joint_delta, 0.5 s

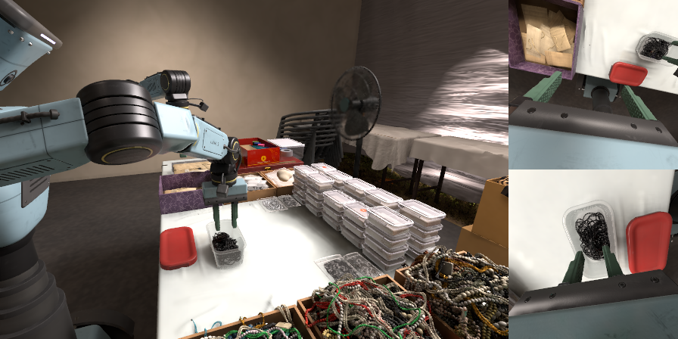R joints 105 11 -121 74 114 -69 146, 517 -61 93, 0 0 -100, -100 2 0, 35. L joints 109 40 -91 102 107 -98 63, 429 175 257, 0 0 -100, 0 -100 0, 110. Torso joints 152. Camera 396 -669 449, 30 90 -31, 95 -32 -1

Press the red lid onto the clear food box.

R538509485624494551586549 L500500500501500500500500
